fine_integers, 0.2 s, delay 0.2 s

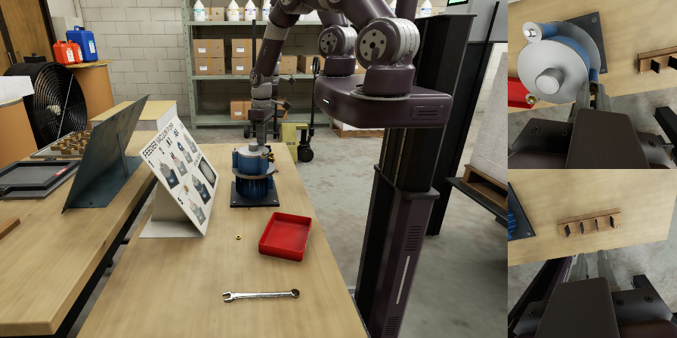R 263 -411 239, 0 0 -100, 1 -100 0, 20. L 315 -154 190, -1 1 -100, -38 -92 0, 12. Base. Camera 373 892 534, -2 -92 -40, -100 3 -1
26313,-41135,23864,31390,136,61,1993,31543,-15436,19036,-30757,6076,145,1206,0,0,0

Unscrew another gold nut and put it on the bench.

26313,-41122,23869,31386,136,58,1992,31548,-15365,19049,-30427,-7331,-6,6,6,11,0
